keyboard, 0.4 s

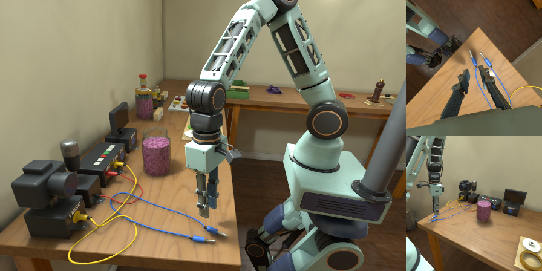R 36 409 459, 8 99 -6, -53 -1 -84, 28. Base. Camera 489, 2 42 91, 100 -6 0

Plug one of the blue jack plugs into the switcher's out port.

> d12 f9 s9 q5
